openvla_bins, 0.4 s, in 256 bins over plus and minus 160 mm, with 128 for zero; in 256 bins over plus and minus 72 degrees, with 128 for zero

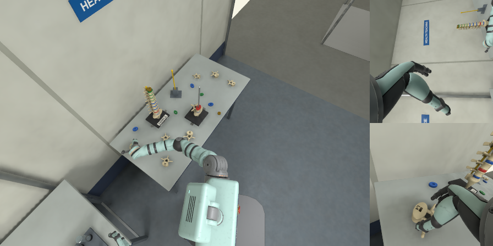R -384 169 1394, -39 39 83, 8 -89 46, 43, tips 13 1 105, 13 77 105, 5 36 62. L -215 395 580, -78 9 62, 7 100 -5, 81, tips 13 10 103, 18 -89 104, 3 -90 105. Base. Camera 2056, -4 -46 -89

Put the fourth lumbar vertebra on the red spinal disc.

119 135 152 128 128 128 108 128 131 128 128 124 128 128 128 128 128 128 128 128 128 128 255 128 128 128 128 128 128 128 128 128 128 128 128
